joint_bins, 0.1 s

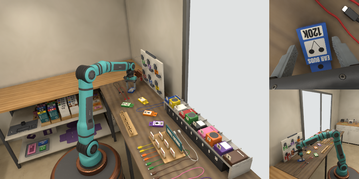R joints -35 11 100 -2 77 -11, 608 373 838, -9 -10 -99, -72 69 0, 66. Camera 97 -1264 1759, 28 83 -48, 92 -37 -11

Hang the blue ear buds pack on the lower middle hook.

128 128 129 128 127 128 152
